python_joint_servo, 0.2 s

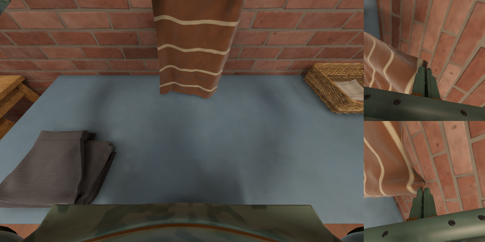R joints 112 41 -68 97 84 -89 -8, 655 -189 463, 88 14 -46, 47 -9 88, 2. L joints 115 25 -71 91 81 -91 -4, 655 67 465, 86 -20 -47, 48 0 88, 2. Torso joints 274. Base. Head 0 56. Camera 164 0 497, 56 0 -83, 0 -100 0
right.servo_j([1.956, 0.715, -1.182, 1.698, 1.460, -1.557, -0.133])
right.gripper.move(0.002)
left.servo_j([2.005, 0.432, -1.241, 1.584, 1.420, -1.591, -0.068])
left.gripper.move(0.002)
torso.move(0.274)
base.move(0.000, 0.000, 0.000)
head.move(0.001, 0.978)

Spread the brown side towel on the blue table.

right.servo_j([1.956, 0.715, -1.182, 1.699, 1.458, -1.556, -0.132])
right.gripper.move(0.000)
left.servo_j([2.004, 0.432, -1.241, 1.585, 1.418, -1.591, -0.067])
left.gripper.move(0.000)
